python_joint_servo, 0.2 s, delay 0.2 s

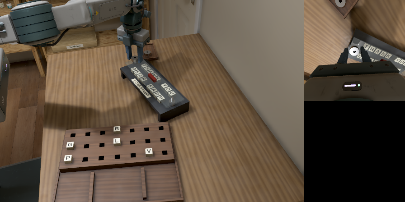R joints -141 -72 -106 84 -70 77 -1, 654 -4 84, 0 0 -100, 66 -75 0, 38. Torso joints 558. Camera 448 -896 697, 21 70 -68, 95 -31 -2
arm.servo_j([-2.469, -1.259, -1.852, 1.459, -1.221, 1.341, -0.025])
arm.gripper.move(0.038)
torso.move(0.558)

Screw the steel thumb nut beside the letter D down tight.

arm.servo_j([-2.467, -1.261, -1.848, 1.461, -1.224, 1.344, -0.905])
